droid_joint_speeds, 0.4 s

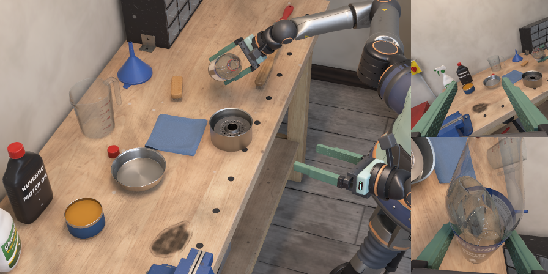R joints 99 133 -105 119 -124 37 -34, 298 -635 126, 69 -41 -60, 26 -64 72, 70. L joints 49 27 -20 137 -115 70 3, 395 13 372, 49 -86 -14, -86 -45 -23, 80. Torso joints 375. Camera 947 827 1339, -27 -68 -68, -91 41 -5

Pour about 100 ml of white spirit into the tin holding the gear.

[0.11, -0.24, -0.31, -0.05, -0.87, 0.20, 0.19, 0.15, 0.00, 0.00, 0.00, 0.00, 0.00, 0.00, 0.00, 0.00, 0.000]
